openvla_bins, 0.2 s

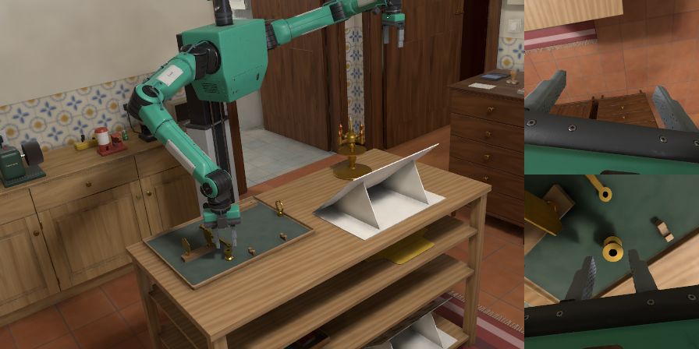R -114 217 1632, 11 91 40, 99 -13 4, 42. L 561 -566 2205, 10 91 40, -28 -36 89, 110. Base. Camera 902, -10 -91 -40

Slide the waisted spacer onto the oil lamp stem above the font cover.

129 132 130 127 128 127 97 128 128 128 128 128 128 255 128 128 128
